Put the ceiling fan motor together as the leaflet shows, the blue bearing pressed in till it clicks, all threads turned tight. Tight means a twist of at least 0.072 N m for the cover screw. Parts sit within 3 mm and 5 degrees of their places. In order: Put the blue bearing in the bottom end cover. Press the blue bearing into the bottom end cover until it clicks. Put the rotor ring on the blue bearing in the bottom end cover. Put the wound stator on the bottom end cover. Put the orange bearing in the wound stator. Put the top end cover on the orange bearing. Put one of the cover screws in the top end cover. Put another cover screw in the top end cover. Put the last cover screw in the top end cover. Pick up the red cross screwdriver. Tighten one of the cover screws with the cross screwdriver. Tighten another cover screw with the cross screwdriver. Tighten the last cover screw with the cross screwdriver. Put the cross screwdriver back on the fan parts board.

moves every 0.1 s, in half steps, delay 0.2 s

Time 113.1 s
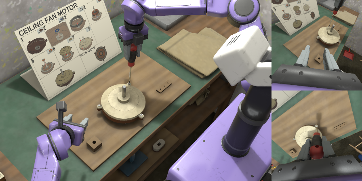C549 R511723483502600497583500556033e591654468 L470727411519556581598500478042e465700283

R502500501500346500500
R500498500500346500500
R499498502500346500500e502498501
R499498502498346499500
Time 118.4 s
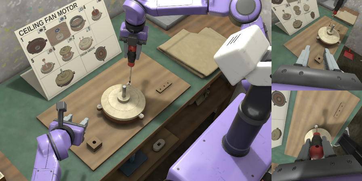C549 R511723483500600497600500496033e592653468 L470727411519556581598500478042e465700283

R500500500500346500500
R500500500500346500500
R500500500500346500500
R500498500500346500500
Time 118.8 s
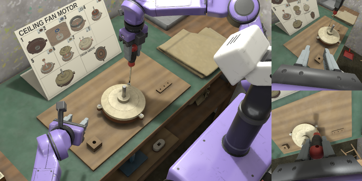C549 R512723483502600498568500573033e592655469 L470727411519556581598500478042e465700283

R501498503500346500500
R501500503500346500500
R499500502500346500500e504500500
R500500500500344500500
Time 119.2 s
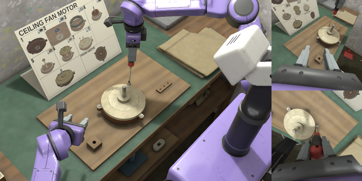C549 R512723484503600500489500599033e592656470 L470727411519556581598500478042e465700283

R500498500500344500500
R500498500500352500500
R500498500500394500500
hold
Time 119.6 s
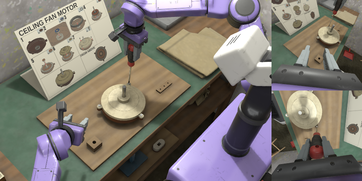C549 R511723484502600503417500556033e593656470 L470727411519556581598500478042e465700283

R500500500501478498500
hold
hold
hold
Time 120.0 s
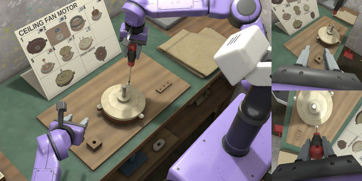C549 R511723484500600503401500513033e594657471 L470727411519556581598500478042e465700283

R500504500
R500508500
R499512497
R499512497500506500500
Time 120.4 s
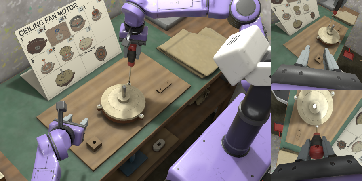C549 R511723484501600504401500512033e593656470 L470727411519556581598500478042e465700283

R501510498500544500500
R503506499498590499500
R503506499498626499500
R503506499498642499500
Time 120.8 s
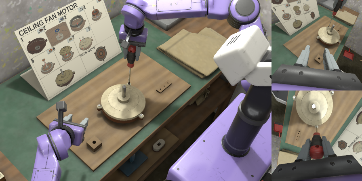C549 R511725484501600504401500517033e593657471 L470727411519556581598500478042e465700283

R501506498498646499500e492496494
R501506498498648499500
R501506498498650499500
R501506498498650499500
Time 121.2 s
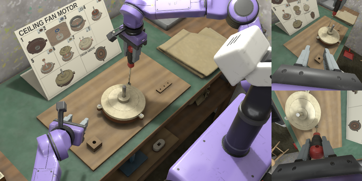C549 R511725484503600503430500571033e592657470 L470727411519556581598500478042e465700283

R501506498498650499500
R501506498498648499500
R501506498498648499500
R500506500498642499500e503494497
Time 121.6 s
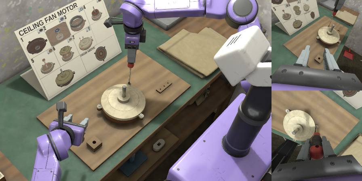C549 R511725484504600500505500600033e591656469 L470727411519556581598500478042e465700283

R500506500498604499500
R500506500498560499500
R501506498498526499500
hold
